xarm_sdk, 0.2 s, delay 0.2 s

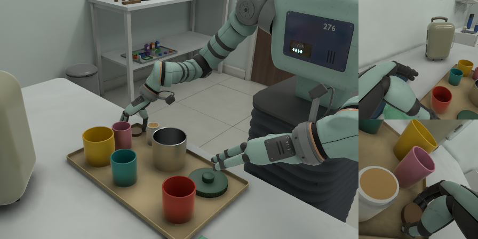R 470 -349 17, 0 0 -100, 94 -34 0, 39, tips 13 11 104, 18 63 105, 3 63 106. L 564 135 227, -24 -67 -71, -94 34 0, 81, tips 13 10 103, 18 -89 104, 3 -90 105. Base. Camera 974 423 573, -58 -65 -49, -75 66 3
right.set_servo_cartesian([469.6, -348.8, 17.1, -179.8, 0.2, 70.0])
right.set_gripper_position(410)
right.move_thumb(13.1, 11.2, 104.5)
right.move_index(17.8, 62.6, 105.3)
right.move_middle(3.5, 62.7, 105.5)
left.set_servo_cartesian([563.6, 135.3, 227.4, 179.6, -45.2, -109.7])
left.set_gripper_position(850)
left.move_thumb(12.7, 10.3, 103.3)
left.move_index(17.8, -89.0, 104.3)
left.move_middle(3.5, -89.5, 105.3)
base.move(0.0, 0.0, 0.0)

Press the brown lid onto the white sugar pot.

right.set_servo_cartesian([469.6, -348.9, 17.1, -179.8, 0.2, 70.0])
right.set_gripper_position(217)
right.move_thumb(15.3, 41.1, 96.2)
right.move_index(16.9, 44.5, 100.2)
right.move_middle(3.3, 54.4, 102.3)
base.move(0.2, 0.2, 0.0)
